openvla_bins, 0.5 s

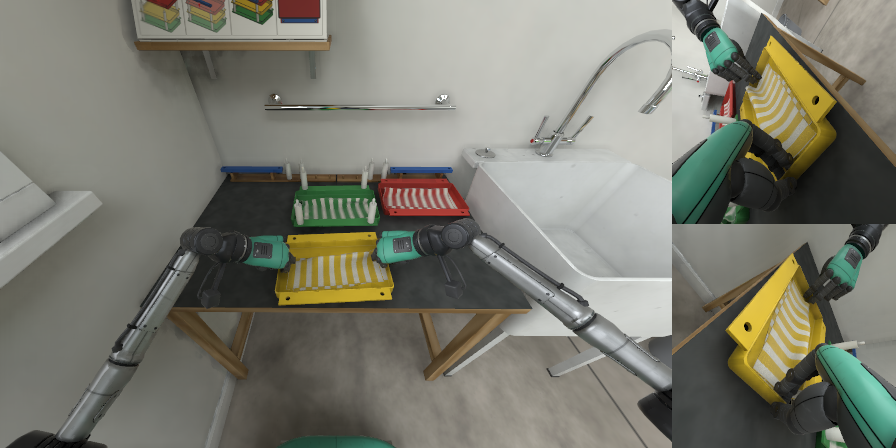R 131 101 605, -1 37 93, -100 -1 0, 0, tips 15 36 125, 24 48 125, 8 50 125, -10 43 56, -22 42 51. L -144 112 594, -1 37 93, -100 4 -3, 0, tips 15 -37 124, 23 -51 124, 5 -51 124, -10 -40 59, -21 -40 54. Base. Head 0 33. Camera 510, 0 -73 -69

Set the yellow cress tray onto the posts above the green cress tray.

128 128 128 128 128 128 0 128 128 128 128 128 128 128 128 128 128 128 128 128 128 128 128 128 128 128 128 128 17 127 138 130 128 122 129 128 123 129 128 128 130 128 128 129 128 128 128 128 128
